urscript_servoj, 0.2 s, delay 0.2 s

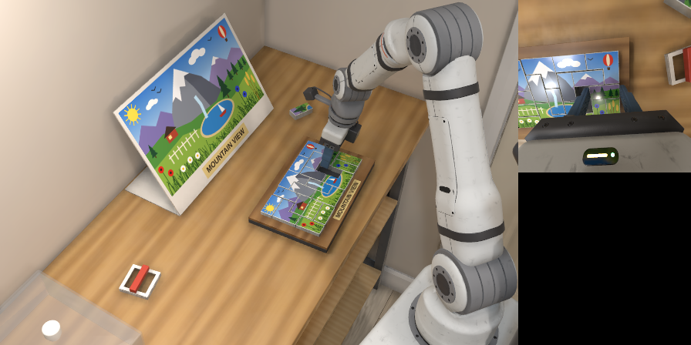R joints 28 28 116 11 31 -51, 505 -213 40, 13 4 -99, 24 -97 -1, 55. Torso joints 493. Base. Camera -88 724 1136, 45 -52 -73, -75 -66 0
servoj([0.4905, 0.4918, 2.0214, 0.1923, 0.5359, -0.8971])
rq_move(129)
set_torso([0.493])
set_base([0.000, 0.000, 0.0000])

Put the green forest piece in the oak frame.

servoj([0.4922, 0.4969, 2.0213, 0.1944, 0.5309, -0.9010])
rq_move(140)
set_base([0.000, 0.000, -0.0001])
